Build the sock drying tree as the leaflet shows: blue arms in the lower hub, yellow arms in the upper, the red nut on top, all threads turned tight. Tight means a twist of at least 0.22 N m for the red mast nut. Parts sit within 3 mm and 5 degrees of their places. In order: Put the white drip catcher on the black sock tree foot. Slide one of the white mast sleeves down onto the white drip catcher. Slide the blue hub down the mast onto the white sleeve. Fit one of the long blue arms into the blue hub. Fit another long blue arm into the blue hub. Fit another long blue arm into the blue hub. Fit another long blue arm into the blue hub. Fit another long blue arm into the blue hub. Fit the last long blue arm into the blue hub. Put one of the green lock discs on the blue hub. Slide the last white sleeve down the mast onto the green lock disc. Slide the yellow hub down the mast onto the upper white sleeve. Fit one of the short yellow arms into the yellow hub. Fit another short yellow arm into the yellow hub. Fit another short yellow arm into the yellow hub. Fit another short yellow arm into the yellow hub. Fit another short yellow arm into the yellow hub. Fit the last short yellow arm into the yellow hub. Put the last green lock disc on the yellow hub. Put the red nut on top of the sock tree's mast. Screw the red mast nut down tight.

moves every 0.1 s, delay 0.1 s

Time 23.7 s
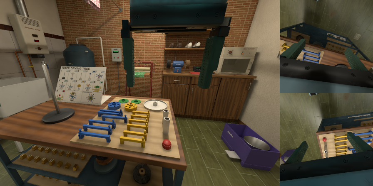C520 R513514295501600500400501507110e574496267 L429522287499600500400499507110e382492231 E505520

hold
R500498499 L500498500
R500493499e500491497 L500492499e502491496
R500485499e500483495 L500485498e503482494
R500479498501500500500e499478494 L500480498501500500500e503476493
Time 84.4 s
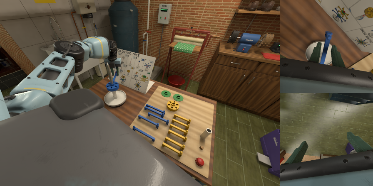C544 R631563231500600500514500599110e627542162 L450616420500600500600500499028e431547347 E539544

L503473496500505500500
L509469488500517500500
L517477478500526500500
L525495468500528500500
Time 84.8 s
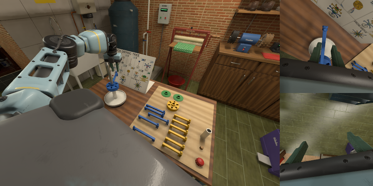C544 R631563231500600500514500599110e627542162 L454604415500600500597500478028e424540345 E539544

L530511461500527501500
L532516459500526500500
L533515459499526500500
L533515458499526500500e496499498
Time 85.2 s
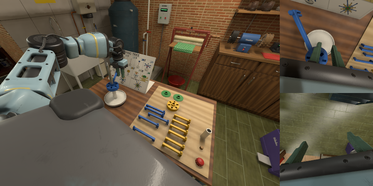C544 R631563231500600500514500599110e627542162 L466609401500600501584500446028e418540342 E539544

L532516458500526500500e500498500
L532516459500526500500
L532516459499526500500
L532515459499526500500
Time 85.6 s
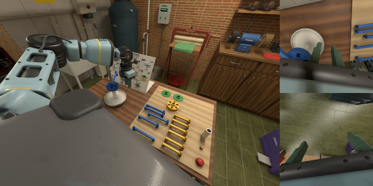C544 R631563231500600500514500599110e627542162 L480615383499600501556501417028e418540342 E539544

L532515459499526500500
L532515459500526499500e520499506
L532515459500526499500
L532515459500526500500
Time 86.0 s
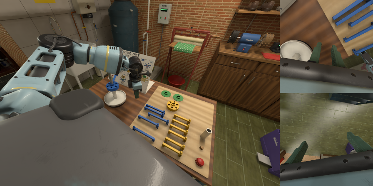C544 R631563231500600500514500599110e627542162 L495622365500600500520501402028e424540345 E539544

L531517459499525500500
L531516460499525500500
L532517460500525500500e536503505
L531517460500525500500e539504503
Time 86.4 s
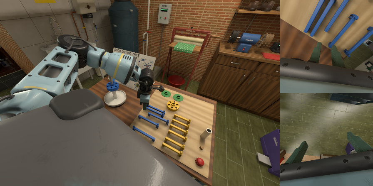C544 R631563231500600500514500599110e627542162 L509629348499600500482500402028e437542348 E539544

L527516466500523500500e535506501
L520513474500518499500e527506500
L513509483500512499500
L505504493
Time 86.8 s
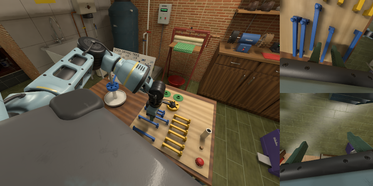C544 R631563231500600500514500599110e627542162 L519636334500600500451500413028e453544349 E539544

hold
hold
L500500500
L500505500500501500500
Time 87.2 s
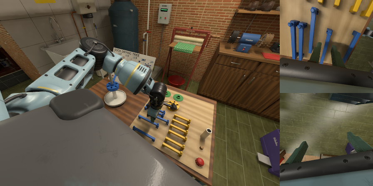C544 R631563231500600500514500599110e627542162 L520636334500600500451500413028e454544349 E539544

L500517499
L499525499
L499526499
L499519500500501500500
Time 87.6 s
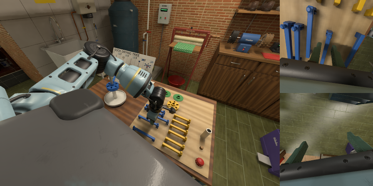C544 R631563231500600500514500599110e627542162 L520645333500600500450500413028e456550349 E539544

L500509500
L500502500
hold
L500500500499500500472
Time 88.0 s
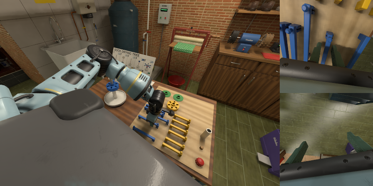C544 R631563231500600500514500599110e627542162 L520647333500600500449500414028e456551349 E539544

hold
L500500500
hold
hold
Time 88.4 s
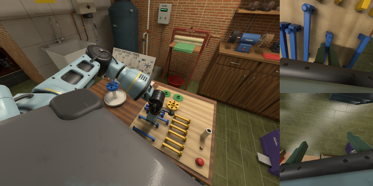C544 R631563231500600500514500599110e627542162 L520647333500600499449499414011e456551349 E539544

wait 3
L500488500
L500474501500498500500
L497461507501492500500e487476500
L492457513500486500500e480474500
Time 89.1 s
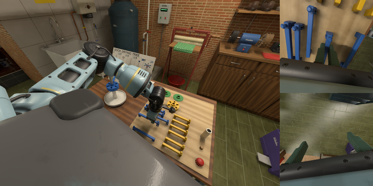C544 R631563231500600500514500599110e627542162 L520640334500600499451500413011e454548349 E539544

L485462525500484500500
L478472536499483501500
L476477543500483500500
L475482544500484500500
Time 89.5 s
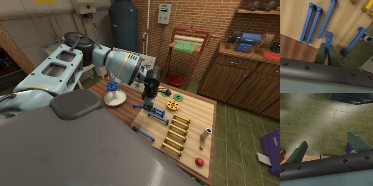C544 R631562231500600500514500599110e627542162 L511623348500600500477500403011e439539348 E539544

L475484544500485500500
L475483545500485501500e479495495
L475483545500485501500e483494495
L475482545501485500500e486495496
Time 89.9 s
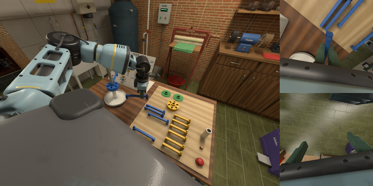C544 R631563231500600500514500599110e627542162 L501617365500600499497499400011e431539347 E539544

L474485544500484500500
L474483545500484500500
L475482545501485500500
L475483545501485501500
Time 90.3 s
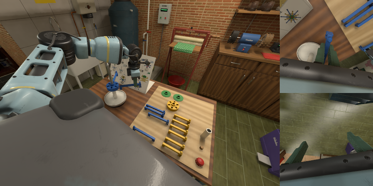C544 R631563231500600500514500599110e627542162 L490610384500600499520499402011e426538345 E539544

L475486544500484501500
L477492541500484500500
L484503529501486500500
L492513515501490500500
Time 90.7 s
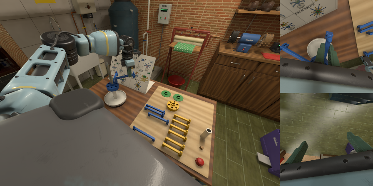C544 R631563231500600500514500599110e627542162 L479606403500600499545499410011e429539346 E539544

L497512505501494501500
Le502498500
hold
hold
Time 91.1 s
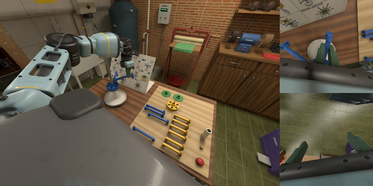C544 R631563231500600500514500599110e627542162 L478609405499600500549501413011e429540346 E539544

hold
L500502500500500499500
L500504500
L500506500
L501506500
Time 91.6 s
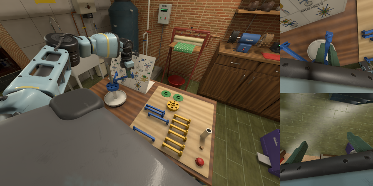C544 R631563231500600500514500599110e627542162 L478610404500600500549500413011e429540346 E539544

L501506500
L500505500
L500505500
L500506500
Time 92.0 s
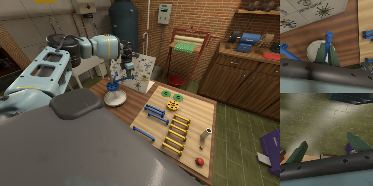C544 R631563231500600500514500599110e627542162 L478613404500600500549500413011e430541346 E539544

L500506500
L500506501
L500506501
L500505500
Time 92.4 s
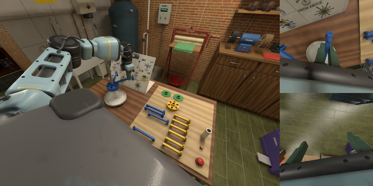C544 R631563231500600500514500599110e627542162 L478615405500600500549500413011e430542347 E539544

L500503500
hold
hold
L500501500500500499517
